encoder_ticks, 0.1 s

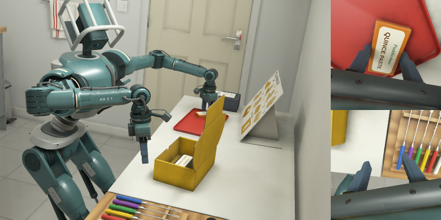R joints 127 65 -116 106 100 -86 11, 455 -335 963, 17 -1 -99, 46 -89 8, 60. L joints 88 79 -95 78 91 -83 -138, 429 549 820, 0 -1 -100, -67 74 -1, 55. Torso joints 292. Base. Camera 930 -1521 1609, -31 88 -35, 93 36 9
3488,2791,726,3258,3183,1071,2168,60,3048,2943,971,2939,3089,1103,477,55,292,0,0,2048

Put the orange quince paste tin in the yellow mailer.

3488,2792,726,3259,3183,1071,2167,60,3081,2947,999,2962,3082,1043,502,52,292,0,0,2048
